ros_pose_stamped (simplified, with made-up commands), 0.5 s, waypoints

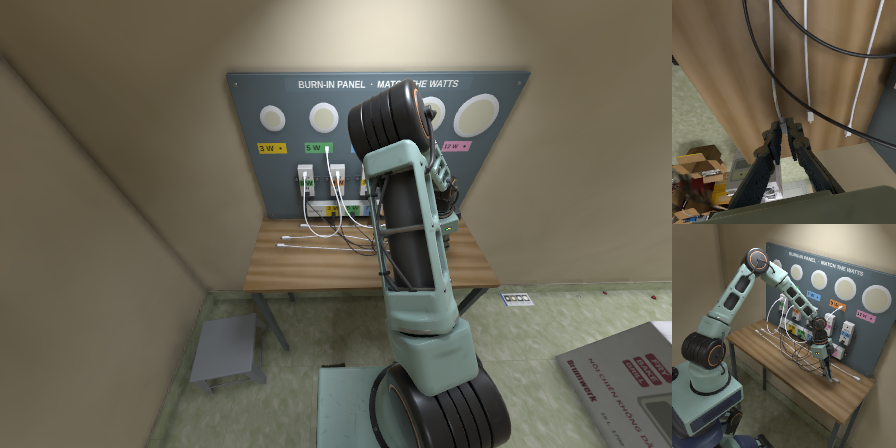R 485 -253 61, 4 -37 -93, 100 9 0, 11. Base. Camera 0 133 683, 69 -1 -72, -2 -100 0
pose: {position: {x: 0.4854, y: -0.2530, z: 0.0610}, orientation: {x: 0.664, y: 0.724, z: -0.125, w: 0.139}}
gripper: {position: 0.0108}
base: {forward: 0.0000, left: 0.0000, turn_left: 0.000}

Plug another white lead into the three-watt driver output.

pose: {position: {x: 0.4131, y: -0.2005, z: 0.1125}, orientation: {x: 0.470, y: 0.866, z: -0.084, w: 0.152}}
gripper: {position: 0.0000}
base: {forward: 0.0001, left: 0.0000, turn_left: 0.000}
